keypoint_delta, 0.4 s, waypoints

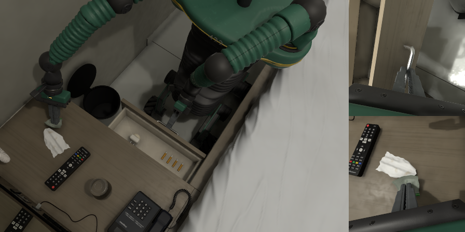R -342 1028 387, -11 88 -46, -97 0 23, 2. L 119 1152 426, -40 69 -60, 38 72 58, 10. Base. Camera 1192, 12 92 38, 99 -13 0

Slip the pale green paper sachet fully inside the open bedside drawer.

R516443516506502501498502503 L499500500497494494505508506
